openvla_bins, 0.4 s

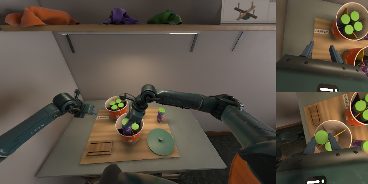R -58 155 490, -48 72 50, -4 -59 80, 43. L -287 124 568, 3 40 92, 100 3 -4, 53. Base. Camera 628, 0 -80 -59

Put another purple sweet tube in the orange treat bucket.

128 165 157 128 128 128 91 128 128 128 128 128 128 122 128 128 128
